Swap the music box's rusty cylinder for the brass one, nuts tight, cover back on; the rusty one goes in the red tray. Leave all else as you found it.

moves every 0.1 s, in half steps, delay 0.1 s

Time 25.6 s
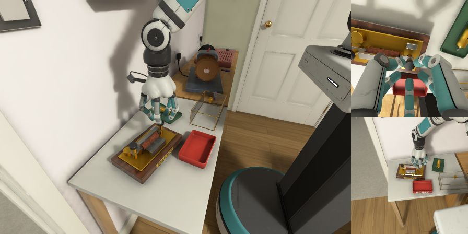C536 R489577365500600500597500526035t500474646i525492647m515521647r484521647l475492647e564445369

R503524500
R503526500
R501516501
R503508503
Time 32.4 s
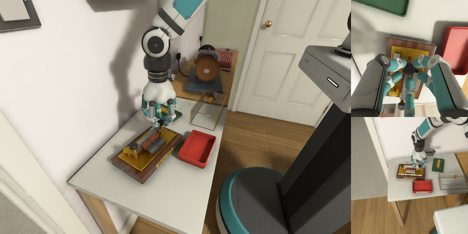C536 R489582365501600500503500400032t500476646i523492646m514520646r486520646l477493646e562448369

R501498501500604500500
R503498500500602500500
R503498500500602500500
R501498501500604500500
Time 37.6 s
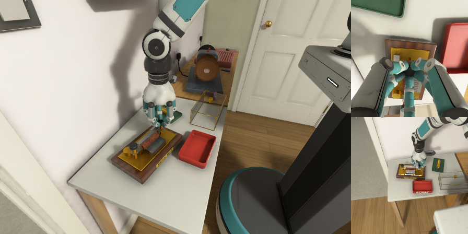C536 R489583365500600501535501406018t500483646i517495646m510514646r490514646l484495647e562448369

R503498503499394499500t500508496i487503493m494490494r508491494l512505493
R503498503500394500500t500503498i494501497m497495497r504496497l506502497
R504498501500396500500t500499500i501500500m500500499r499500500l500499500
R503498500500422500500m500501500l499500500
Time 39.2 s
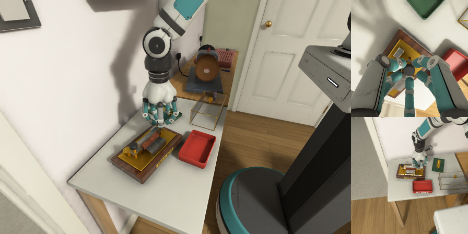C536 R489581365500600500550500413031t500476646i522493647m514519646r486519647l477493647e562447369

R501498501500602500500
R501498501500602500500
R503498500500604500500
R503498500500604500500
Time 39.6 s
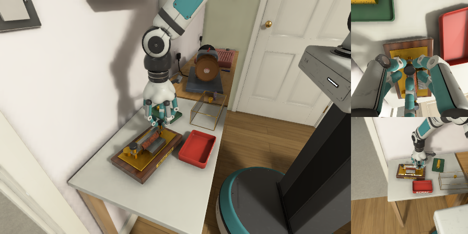C536 R489581365500600500475500403031t500476646i522493647m514519646r486519647l477493647e562448369

R501498501500604500500
R503498503500604500500
R503498503500602500500
R501498501500602500500
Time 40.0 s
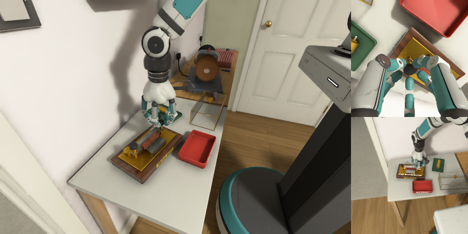C536 R489581365501600500414501449031t500476646i522493647m514519646r486519647l477493647e562448369

R501498501500604500500
R501498501499604501500
R501498501499604501500
R504498501500604500500
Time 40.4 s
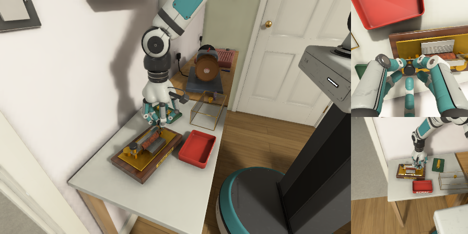C536 R489582365500600500403500524031t500476646i522493647m514519646r486519647l477493647e562448369

R504498501500602500500
R501498501500602500500
R501498501500604500500
R501498501500604500500
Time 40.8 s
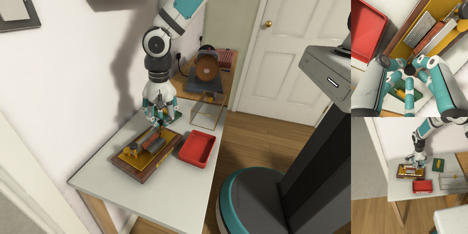C536 R489582365500600500448500585031t500476646i522493647m514519646r486519647l477493647e562448369

R501498501500604500500
R501500501500604500500
R504502501500602500500
R504502501501602501500
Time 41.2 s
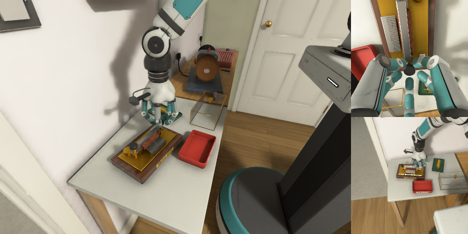C536 R489582365500600500524500597031t500476646i522493647m514519646r486519647l477493647e562448369

R501502501501604501500t500501500i498501500r501499500l502501500
R501502501500604500500t500504500i495502500m497497500r503496500l505502500
R501500501500604500500l506502500
R503498500500580500500t500504500i494502499m497497500r503496499l506502499
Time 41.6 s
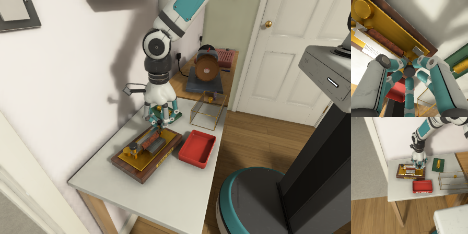C536 R489583365500600500585500552028t500478646i520494647m513518646r487518647l480494647e562448369

R503496500499538501500t500504500i494502499m497496500r503495499l506502499
Rt500504500i499500499m497496500r503496500l501500499
Rt500505500i499500499m497496500r499500500
Rt500502498i494502497m498497498r502497498l505501497
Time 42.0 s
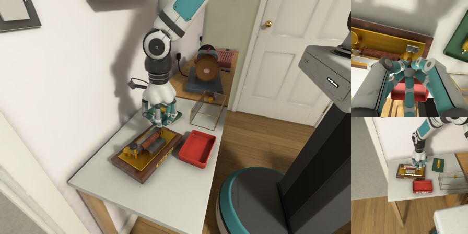C536 R489583365500600500596500528021t500482647i518494647m511515647r490515647l482495647e562448369

R501498501500476500500t500506496i489504495m495493495r505493495l511503495
R501500501500434500500t500509494i484505492m492489492r509488492l515505492
R501498501500406500500
R504498501500396500500
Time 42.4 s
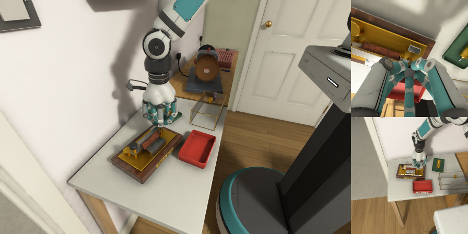C536 R489583365500600500582500557019t500483646i517495647m510515646r489514646l484495646e562448369

R504498501500394500500m494489493
R501498501500394500500
R501498501500394500500l513506493
R501498501500396500500
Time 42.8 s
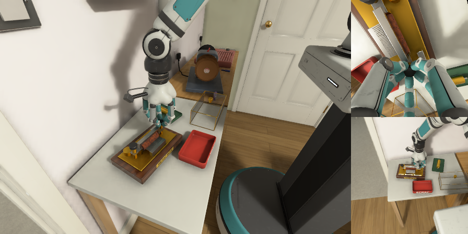C536 R489583365500600500517500599018t500483646i516495647m510515646r490514646l484495646e562448369

R501498501499396501500
R501498501499394501500
R503498500500394500500
R503498500500394500500
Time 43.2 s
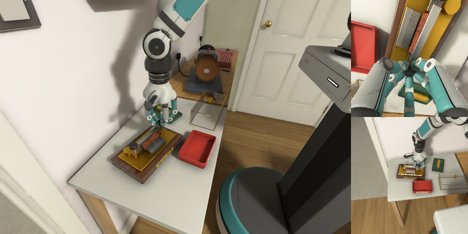C536 R489583365500600500442500581018t500483646i516495647m510515646r490514646l484495646e562448369

R501498501500396500500
R501498501500396500500i486503493m494488493r510489492l513506493
R503498500500394500500
R503498500500394500500
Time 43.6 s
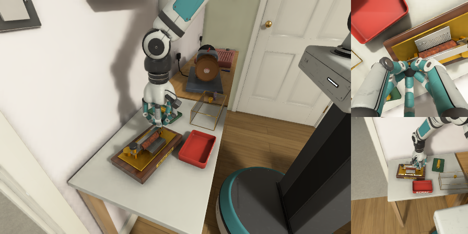C536 R489583365500600500401500516018t500483646i516495647m510515646r490514646l484495646e562448369

R503498500500394500500
R503498500500396500500
R503498500500396500500
R503498500500394500500
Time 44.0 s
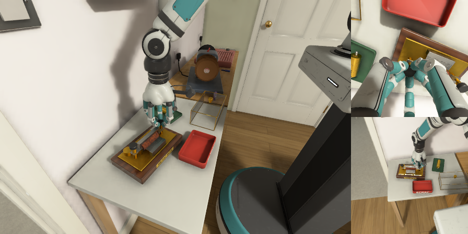C536 R489583365500600500420500441018t500483646i516495647m510514646r490514646l484495646e562448369

R503498500500394500500
R504498501500394500500
R504498501500396500500
R504498501500396500500
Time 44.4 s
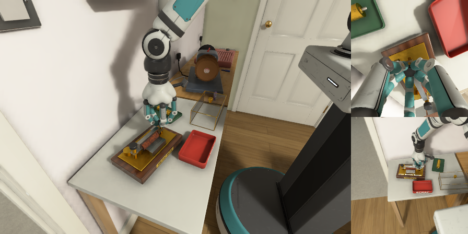C536 R489583365500600501486501401018t500483646i516495647m510514646r490514646l484495646e562448369

R504498501500394500500
R504498501500394500500
R504498501499394499500
R504498501499396499500
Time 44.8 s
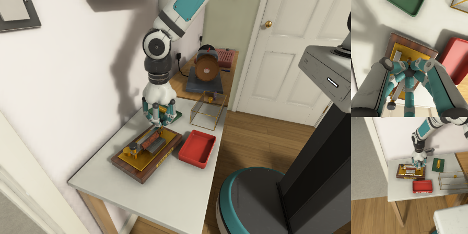C536 R489583365500600501561501421018t500483646i516494647m510514646r490514646l484495646e562448369

R504498501500396500500
R504498501500404500500
R503498503500442500500
hold
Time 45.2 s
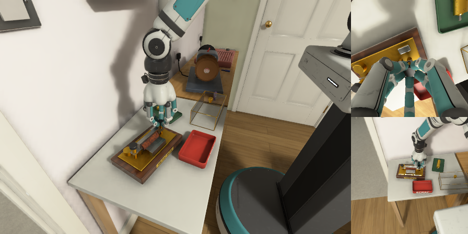C536 R489583365500600500598500481018t500483646i517494647m510514646r490514646l484495646e562448369

hold
hold
R504496501
R504494501
hold
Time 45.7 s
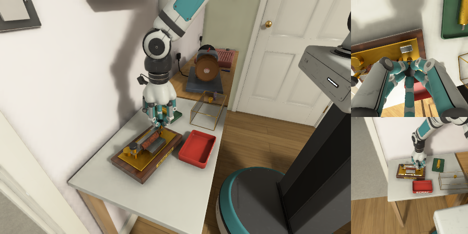C536 R489582365500600500599500483018t500483646i516494647m510514646r490514646l484495647e562448369

hold
hold
R501498501
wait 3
Rt500505498i491502496m496493496r505493496l508504496
Rt500501499i498500499m499499499r501499499l501501499
Rt500499500i501500500m500501500r500501500l499500500
Rm500501500r500501500
R504498501t500499500i501500500m501500500r500501500l499500500
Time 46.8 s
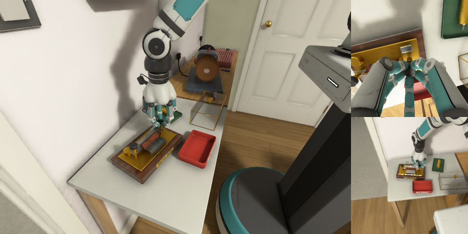C536 R489582365500600500599500483022t500481646i518494647m511516647r489515647l482495647e562448369

Rt500499500m501500500
Rt500496499i504499499m503503499r498503499l496499499
Rt500495499i504498499l496499499
R501498501t500497500m502503500
Ri503499500r498502500l497499500
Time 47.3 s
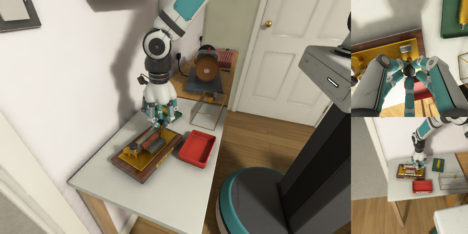C536 R489582365500600500599500483029t500476646i522492646m513518646r488518646l479494646e562448369

R501496501500516500500r498501501
R501494501500556500500r499501501
R501492501500588500500m500501500
R501494501500600500500
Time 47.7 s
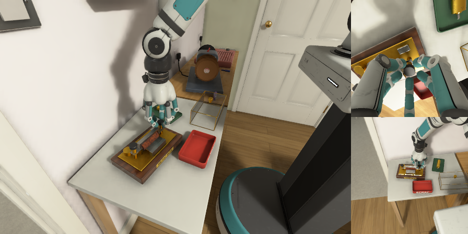C536 R489582365500600500586500448031t500477646i523492646m514519646r486519647l477493646e562448369

R501494501500604500500
R501496501500604500500
R501496501501604501500
R504498501500604500500
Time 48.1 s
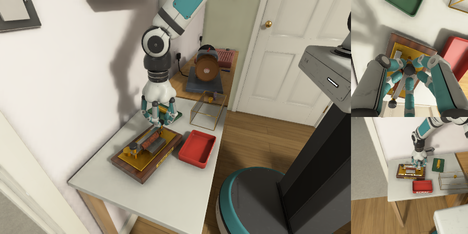C536 R489581365500600501524500403031t500477646i523492646m514519646r486519647l477493646e562447369

R504498501500602500500
R501498501500602500500
R501498501500604500500
R501498501500604500500
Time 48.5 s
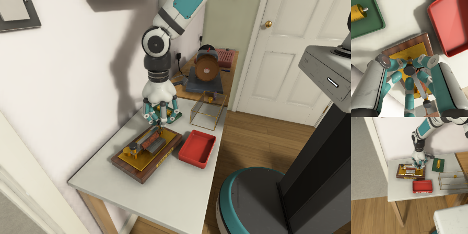C536 R489581365501600500449500414031t500477646i523492646m514519646r486519647l477493646e562448369

R501498501500604500500
R503498500500604500500
R504498501500602500500
R503498503500602500500
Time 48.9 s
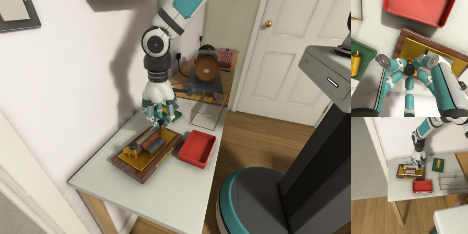C536 R489581365501600500403501474031t500477646i523492646m514519646r486519647l477493646e562448369

R501498501500604500500
R501498501500604500500
R501498501501604501500
R501498501501604501500
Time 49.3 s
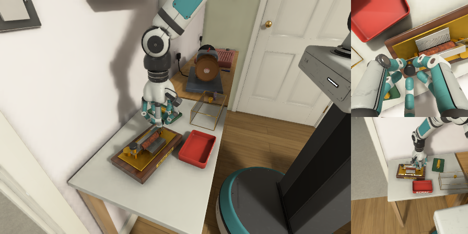C536 R489581365501600500414500550031t500477646i523492646m514519646r486519647l477493646e562448369

R503498500499602501500
R504498501499602501500
R503496503500604500500
R501498501500604500500
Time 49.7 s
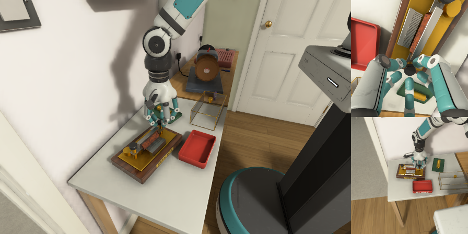C536 R489581365500600500474500597031t500477646i523492646m514519646r486519647l477493646e562447369

R501500501500604500500
R501502501500602500500
R501502501500602500500
R503504500500604500500r500499500
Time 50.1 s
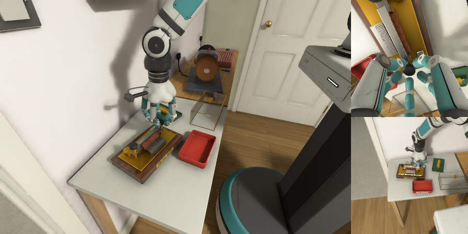C536 R489582365500600500549500587031t500477646i523492646m514519646r486519647l477493646e562448369

R503502500501604501500t500503500i496502500m498497500r502496500l503501500
R501500501501604501500t500504500r503496500l504501500
R503498503500584500500t500504500i495502500m498497500r503496500
R503498503500542500500t500504500i495502500m498496500r504496500l504501500
